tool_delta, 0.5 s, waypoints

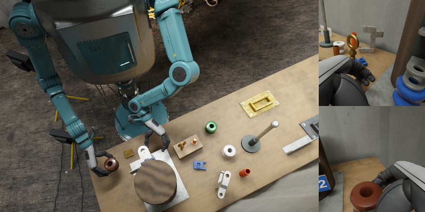R -294 952 164, 69 71 -13, -19 0 -98, 39, tips 15 20 124, 20 70 125, 4 77 125. L -93 966 247, -16 69 -71, -98 0 21, 64, tips 15 -8 125, 21 -86 126, 4 -88 125. Base. Camera 1050, -7 90 43, 100 8 0

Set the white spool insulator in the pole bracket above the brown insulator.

R557478491495500505485t502528493i500483496m500490498 L447413405516501486506t500503500i500497500m500498500
